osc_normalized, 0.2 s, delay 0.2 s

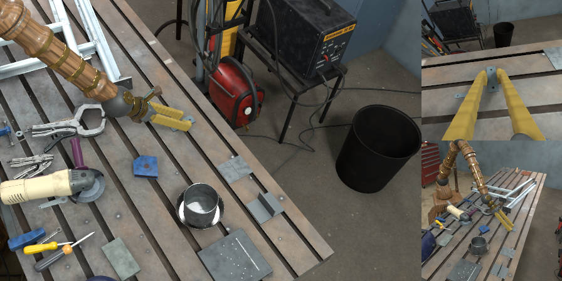R 986 429 25, 50 51 -69, 71 -70 0, 31. Camera 1195 -574 1247, -6 61 -79, 97 20 9

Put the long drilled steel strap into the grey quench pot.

[-0.047, -0.049, -0.001, 0.000, -0.001, -0.006, 0.59]
